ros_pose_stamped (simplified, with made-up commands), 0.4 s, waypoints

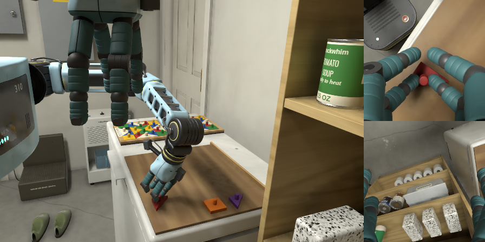R 406 -268 398, 0 0 -100, 0 100 0, 112, tips 19 -66 131, 19 66 131, -19 66 131, -19 -66 131. L 429 75 43, -34 25 -91, 59 81 0, 6, tips 19 11 131, 19 -11 131, -19 -13 132, -19 12 132. Base. Camera 474 -575 473, 4 95 -32, 100 -3 2
right_pose: {position: {x: 0.4059, y: -0.2683, z: 0.3982}, orientation: {x: 0.000, y: -1.000, z: -0.001, w: 0.001}}
right_gripper: {position: 0.1117}
right_thumb: {thumb_x: 0.0186, thumb_y: -0.0658, thumb_z: 0.1312}
right_index: {index_x: 0.0186, index_y: 0.0657, index_z: 0.1312}
right_middle: {middle_x: -0.0186, middle_y: 0.0657, middle_z: 0.1312}
right_ring: {ring_x: -0.0186, ring_y: -0.0657, ring_z: 0.1312}
left_pose: {position: {x: 0.4286, y: 0.0745, z: 0.0434}, orientation: {x: -0.301, y: -0.928, z: -0.067, w: 0.207}}
left_gripper: {position: 0.0058}
left_thumb: {thumb_x: 0.0186, thumb_y: 0.0105, thumb_z: 0.1312}
left_index: {index_x: 0.0186, index_y: -0.0114, index_z: 0.1310}
left_middle: {middle_x: -0.0186, middle_y: -0.0130, middle_z: 0.1319}
left_ring: {ring_x: -0.0186, ring_y: 0.0120, ring_z: 0.1322}
base: {forward: 0.0000, left: 0.0000, turn_left: 0.000}

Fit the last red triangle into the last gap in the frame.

right_pose: {position: {x: 0.4059, y: -0.2683, z: 0.3982}, orientation: {x: 0.000, y: -1.000, z: 0.000, w: 0.000}}
left_pose: {position: {x: 0.4277, y: 0.0747, z: 0.0499}, orientation: {x: -0.302, y: -0.928, z: -0.066, w: 0.207}}
left_gripper: {position: 0.0000}
left_thumb: {thumb_x: 0.0186, thumb_y: 0.0065, thumb_z: 0.1312}
left_index: {index_x: 0.0186, index_y: -0.0077, index_z: 0.1311}
left_middle: {middle_x: -0.0186, middle_y: -0.0108, middle_z: 0.1306}
left_ring: {ring_x: -0.0186, ring_y: 0.0094, ring_z: 0.1307}
base: {forward: -0.0001, left: 0.0002, turn_left: 0.000}
